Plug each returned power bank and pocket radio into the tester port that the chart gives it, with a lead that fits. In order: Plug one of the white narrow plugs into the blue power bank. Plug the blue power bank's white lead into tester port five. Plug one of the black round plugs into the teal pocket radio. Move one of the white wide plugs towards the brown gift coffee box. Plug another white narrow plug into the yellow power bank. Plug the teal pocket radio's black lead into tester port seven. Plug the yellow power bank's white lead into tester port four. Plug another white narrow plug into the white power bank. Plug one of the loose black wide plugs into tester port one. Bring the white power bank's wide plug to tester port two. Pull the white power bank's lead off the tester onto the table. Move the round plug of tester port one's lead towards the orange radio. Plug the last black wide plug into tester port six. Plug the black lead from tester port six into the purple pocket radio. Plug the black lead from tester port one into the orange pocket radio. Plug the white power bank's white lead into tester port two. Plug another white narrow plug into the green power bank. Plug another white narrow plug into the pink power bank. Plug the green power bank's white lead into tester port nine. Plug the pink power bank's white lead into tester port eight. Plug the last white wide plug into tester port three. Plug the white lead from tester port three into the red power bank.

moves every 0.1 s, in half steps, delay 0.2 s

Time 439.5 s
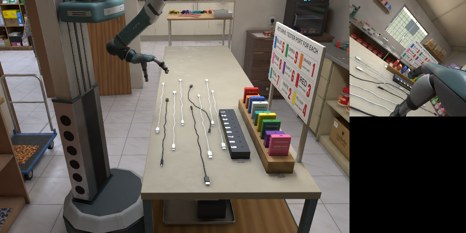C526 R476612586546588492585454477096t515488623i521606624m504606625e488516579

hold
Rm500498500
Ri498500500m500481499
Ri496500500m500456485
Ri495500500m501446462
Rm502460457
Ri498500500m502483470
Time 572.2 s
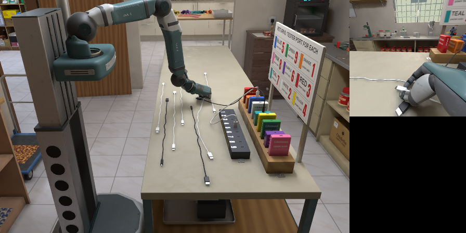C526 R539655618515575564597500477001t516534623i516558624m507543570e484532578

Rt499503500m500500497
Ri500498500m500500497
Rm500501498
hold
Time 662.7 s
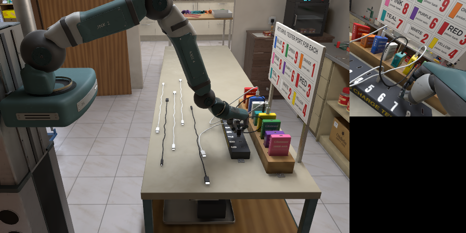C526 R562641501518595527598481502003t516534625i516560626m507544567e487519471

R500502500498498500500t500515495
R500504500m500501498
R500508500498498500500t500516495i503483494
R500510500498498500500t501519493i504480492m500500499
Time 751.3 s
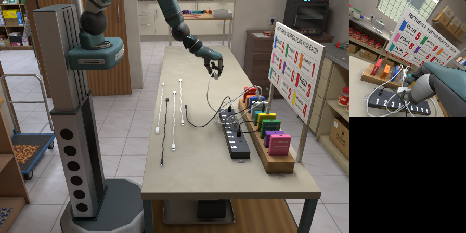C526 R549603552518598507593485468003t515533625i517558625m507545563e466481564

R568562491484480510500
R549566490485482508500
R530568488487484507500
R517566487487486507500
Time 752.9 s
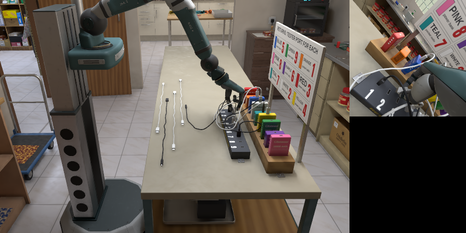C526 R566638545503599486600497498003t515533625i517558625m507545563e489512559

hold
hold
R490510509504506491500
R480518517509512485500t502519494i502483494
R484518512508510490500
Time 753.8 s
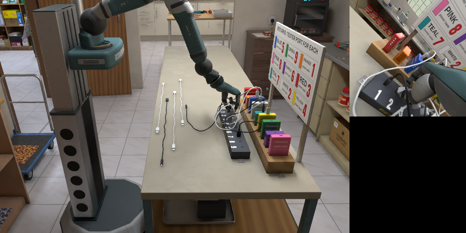C526 R563641548509599490599490491003t515534625i516559626m507545563e490514559

R500506500
hold
hold
hold
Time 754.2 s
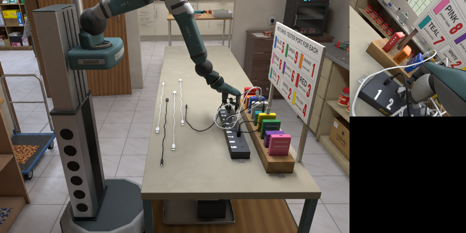C526 R563642547509599490599490491003t514534625i516559626m507545563e490514559

R500502502t503518494i503484494
Rt502515495i502486495
R501502504502502500500t502513496i501488496
R500502506t502511497i501490497
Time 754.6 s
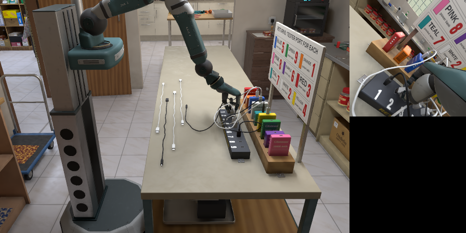C526 R563642548509599490599490491003t514534625i517559626m507545563e490514559

R500500506504502499500t502510497i501491497
R500502508504504501500
R500502508506504500500t502509498i501492498
R500500508504504499500m500499501
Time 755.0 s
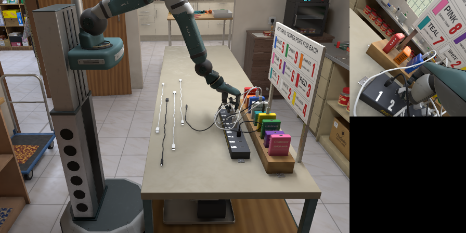C526 R563641549509599492599490489004t513533625i516559626m507545563e490514560

hold
R500502502
Rm500500501
Rm500500502
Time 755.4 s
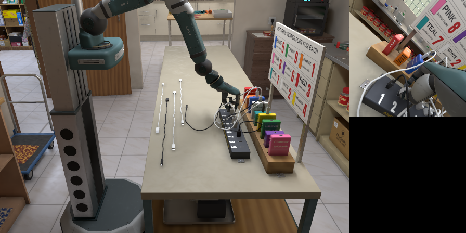C526 R563641550509599494599490487003t513534625i516560626m507544564e490514560

hold
hold
Rt502508498
hold
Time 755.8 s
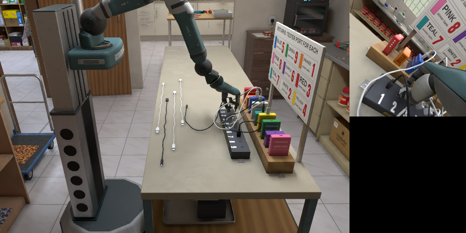C526 R563641550509599494599490487003t513534625i516560626m507544565e490514560

R501502504
R500502506502502501500
R500504508
hold
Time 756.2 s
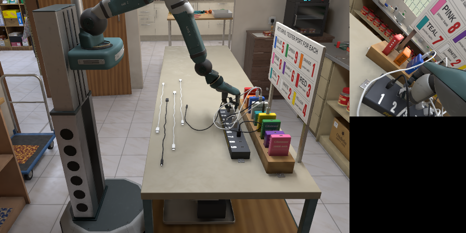C526 R563641550509599495599490487003t513534625i516560626m507544565e490513560

hold
hold
hold
hold
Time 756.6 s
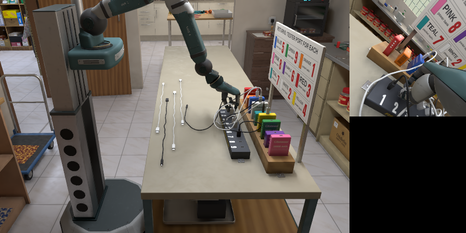C526 R563641551509599495599491486003t513534625i516560626m507544565e490514561

hold
hold
Rt503515496i502485495m500500502
R498502500501502496500t505525490i504475489m500500501
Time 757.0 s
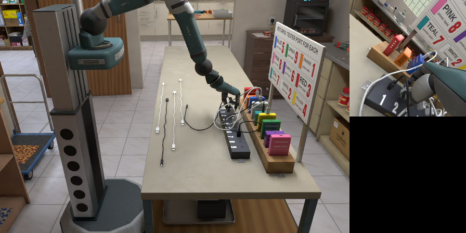C526 R563642551509599495599491486003t513534625i516560626m507544565e490514561

R498502500500502494500t506532486i506467484m500500499
R498506500501502496500
R499508502504504499500t507531486m500501498
R499512502504504501500
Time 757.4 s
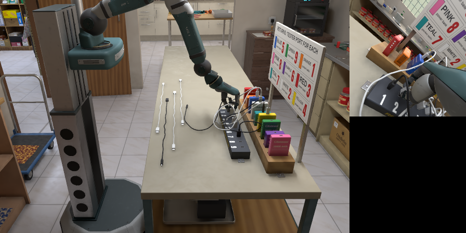C526 R563642551512599496598488485001t511535624i518559626m507544565e490514560

R500514500504504499500t509532486i505468484m500500499
hold
hold
R500512500500500502500
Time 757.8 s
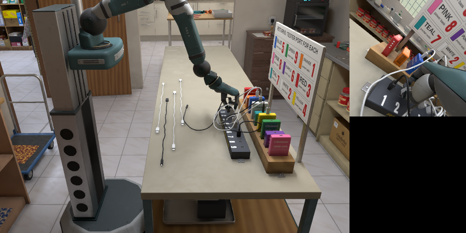C526 R563642551513599498598487482001t509536624i517558626m507545563e490514560

hold
hold
R500510500504504501500
R500508500510510500500
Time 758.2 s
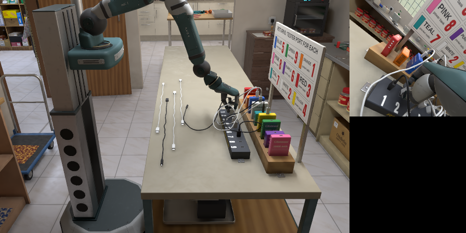C526 R563642551513599498598487482001t509536624i516559626m507545563e490514560

R500508500514514497500
R500508498514516497500
R500510500510512498500
R500512500
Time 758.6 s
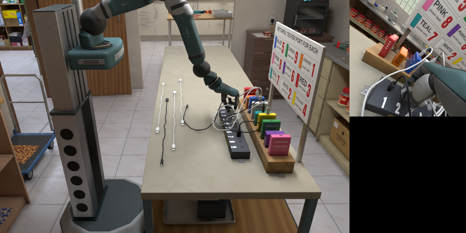C526 R563642551514599504596487474001t508536624i516558626m507545563e490514560

R499512502
hold
hold
hold
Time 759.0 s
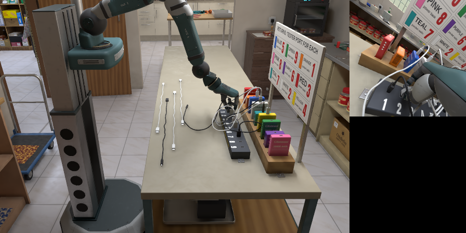C526 R563642551515599506594487470001t508536624i516558626m507545563e490515559

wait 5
R500512502
hold
hold
hold
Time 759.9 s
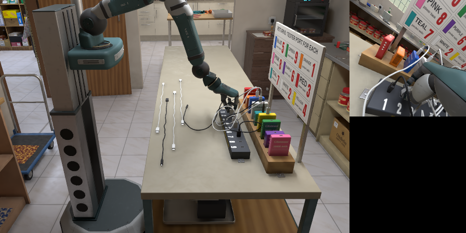C526 R563642551515599506594487470001t508536624i516558626m507545563e490515559

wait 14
R500508502502502501500
R500506502504504501500t510529488i505471486m500500499
R500504502508508498500t510527489i505473487
R499504502507508496500t509525490i504474488
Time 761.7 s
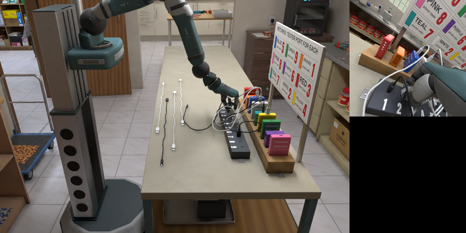C526 R563642551515599507594488469001t508536624i516558626m507545563e490514559

R501504504507508496500t509524491i504475489
R501504506506506499500i504476490
Rt509523492
Rt509522492i502477490
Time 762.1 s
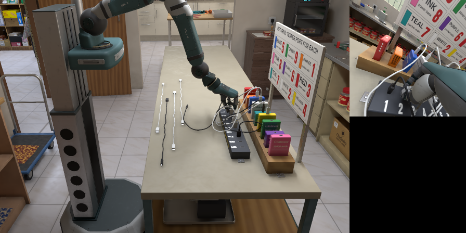C526 R563642551518598511592488463001t508536624i518558626m507545562e490515559

hold
hold
hold
hold
